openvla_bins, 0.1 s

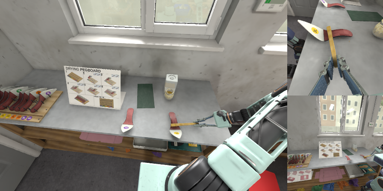R 361 190 795, -70 32 64, -5 -92 40, 13. Base. Head 6 49. Camera 761, 0 -66 -75

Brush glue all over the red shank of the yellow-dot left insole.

134 126 128 126 128 128 17 128 128 128 128 128
